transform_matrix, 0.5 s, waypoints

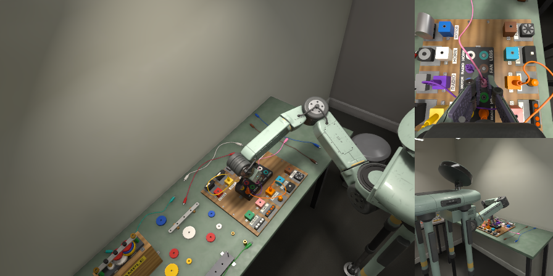R 631 115 72, 0 -46 -89, -100 1 0, 11. Base. Camera 209 680 1129, 53 -42 -73, -72 -68 -14
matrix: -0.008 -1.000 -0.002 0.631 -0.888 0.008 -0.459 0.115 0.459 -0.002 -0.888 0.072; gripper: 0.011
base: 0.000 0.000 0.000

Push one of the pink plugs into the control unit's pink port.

matrix: -0.006 -1.000 -0.005 0.631 -0.890 0.008 -0.456 0.112 0.456 0.002 -0.890 0.056; gripper: 0.006
